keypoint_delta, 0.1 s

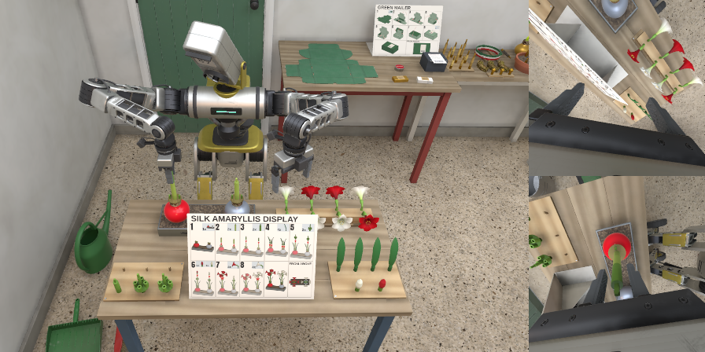R -299 995 1054, 0 100 0, -4 0 100, 36. L 108 874 916, 0 100 0, 81 0 58, 110. Base. Camera 1254, 2 68 73, 100 -3 0

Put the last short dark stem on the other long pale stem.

R500492500 B500500500
